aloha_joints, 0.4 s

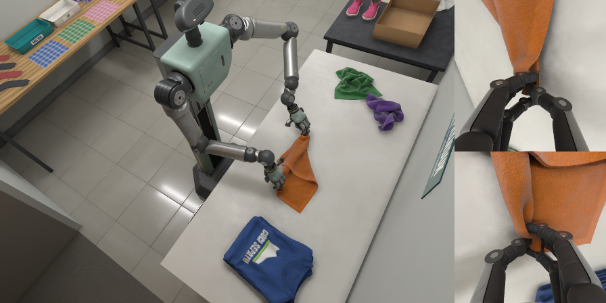R joints 6 2 -13 95 3 -87 13, 547 -156 833, 24 0 -97, 97 -4 24, 3, tips 0 -5 142, 23 1 143, 0 15 148, -23 -4 143. L joints 52 54 -96 109 -20 -46 101, 519 213 836, 54 -9 -84, -82 16 -55, 0, tips 0 0 142, 23 3 142, 0 -16 150, -23 10 140. Torso joints 848. Base. Camera 873 -750 2266, -39 37 -84, 82 56 -14
[0.915, 0.946, -1.679, 1.895, -0.353, -0.809, 1.754, 0.00, 0.000, 0.000, 0.142, 0.023, 0.003, 0.142, 0.000, -0.016, 0.150, -0.023, 0.010, 0.140, 0.110, 0.027, -0.235, 1.664, 0.056, -1.521, 0.224, 0.03, 0.000, -0.005, 0.142, 0.023, 0.001, 0.143, 0.000, 0.015, 0.148, -0.023, -0.004, 0.143, 0.848, 0.000, 0.000, 0.000]

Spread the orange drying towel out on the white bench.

[0.915, 0.946, -1.679, 1.895, -0.354, -0.808, 1.755, 0.00, 0.000, -0.015, 0.132, 0.023, 0.003, 0.141, 0.000, 0.009, 0.140, -0.023, 0.010, 0.140, 0.110, 0.027, -0.235, 1.664, 0.056, -1.522, 0.224, 0.33, 0.000, -0.030, 0.145, 0.023, 0.029, 0.146, 0.000, 0.029, 0.146, -0.023, 0.029, 0.146, 0.848, 0.000, 0.000, 0.000]
